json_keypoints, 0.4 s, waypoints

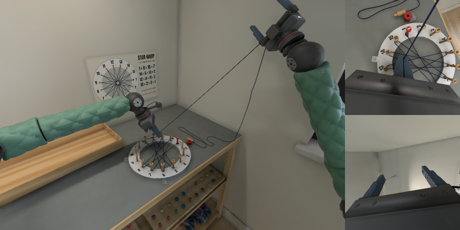R 779 -386 588, 77 28 57, 54 19 -82, 100. L 842 -9 73, -1 -49 -87, -100 3 -1, 0. Base. Head -6 28. Camera 156 -10 549, 88 -9 -47, -10 -100 0
{"right": {"points": [686.7, -418.9, 519.3, 746.9, -397.0, 637.1, 811.6, -374.2, 539.0]}, "left": {"points": [842.8, 49.9, 177.2, 831.4, -9.1, 72.9, 851.7, -9.7, 73.0]}, "base": [0.0, 0.0, 0.000], "head": [-0.098, 0.480]}

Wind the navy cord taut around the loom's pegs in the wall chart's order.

{"right": {"points": [682.3, -429.6, 530.6, 742.2, -407.7, 648.5, 807.5, -385.9, 550.6]}, "left": {"points": [845.8, 64.7, 196.8, 834.2, 4.9, 93.0, 854.4, 4.2, 93.1]}, "base": [0.0, -0.1, -0.001], "head": [-0.113, 0.479]}
